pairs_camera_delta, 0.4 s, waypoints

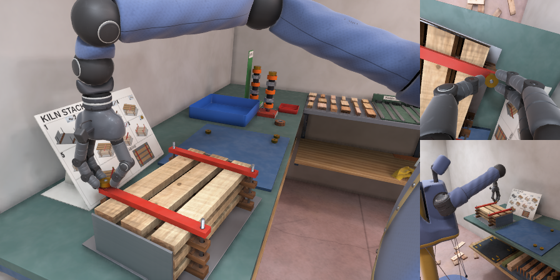R -249 92 676, -5 92 39, -98 -12 18, 20, tips 0 -21 176, 15 20 178, -15 21 178. Base. Camera 1372, 5 -92 -39

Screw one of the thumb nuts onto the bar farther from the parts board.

position x=-1 y=+0 z=+1 rotation rx=+1.6 ry=-33.7 rz=-14.3 grip=+12 thumb thumb_x=+0 thumb_y=-6 thumb_z=+0 index index_x=+0 index_y=+6 index_z=+0 middle middle_x=+0 middle_y=+7 middle_z=+0 | base forward=+0 left=+0 turn_left=+0.0
